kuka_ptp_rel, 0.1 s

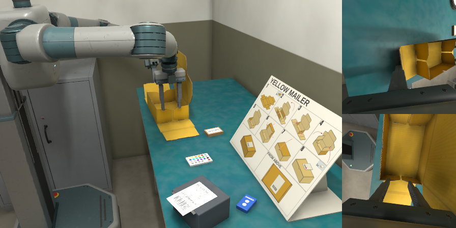R joints 93 29 -108 102 89 -73 -17, 587 -118 83, 0 1 -100, 100 0 0, 64. L joints 71 54 -86 101 97 -62 42, 586 233 50, 1 -45 -89, 2 -89 45, 0. Torso joints 718. Base. Camera 334 -1262 612, 19 88 -44, 97 -24 -5

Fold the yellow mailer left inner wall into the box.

R: GRIP(64.2)
L: PTP_REL {A1 1.35, A2 -0.65, A3 -0.48, A4 0.59, A5 0.33, A6 -0.37, A7 1.47}
L: GRIP(0.2)
